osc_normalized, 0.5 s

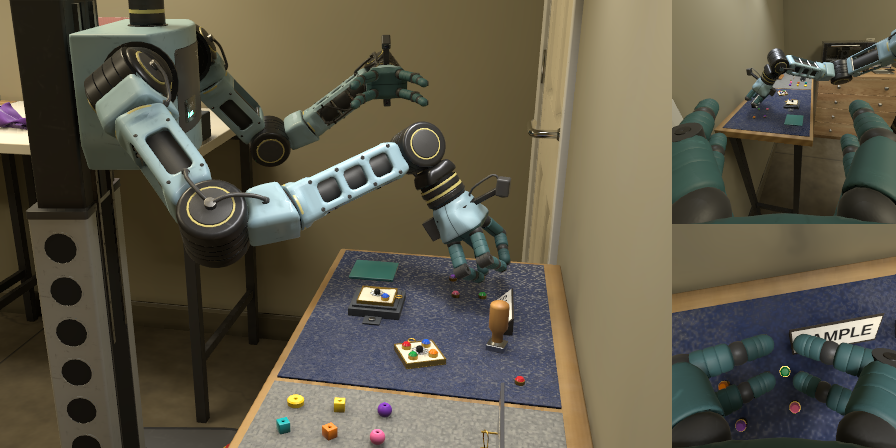R 616 -349 35, 54 -21 -81, -37 -93 0, 13, tips 19 -15 109, 19 15 109, -19 15 109, -19 -15 109. L 481 89 227, -1 -100 -7, -100 2 -4, 112, tips 19 66 131, 19 -66 131, -19 -66 131, -19 66 131. Camera 389 -1342 467, -1 94 -33, 100 1 0

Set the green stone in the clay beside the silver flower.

[0.010, -0.014, -0.120, 0.000, 0.000, 0.000, 0.76, 0.000, 0.000, 0.000, 0.000, 0.000, 0.000, 0.000, 0.000, 0.000, 0.000, 0.000, 0.000, 0.000, 0.000, 0.000, 0.000, 0.000, 0.000, -1.00, 0.000, 0.000, 0.000, 0.000, 0.000, 0.000, 0.000, 0.000, 0.000, 0.000, 0.000, 0.000]
